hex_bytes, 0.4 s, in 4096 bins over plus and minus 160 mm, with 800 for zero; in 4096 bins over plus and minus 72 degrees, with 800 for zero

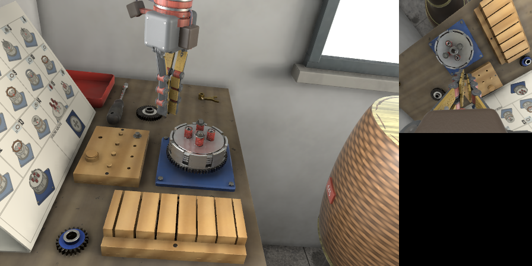R -34 297 546, -1 100 0, -49 -1 -87, 6. Base. Camera 1256, 6 55 84, 99 -12 0

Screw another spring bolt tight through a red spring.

9E5735858800800800FFF800800800
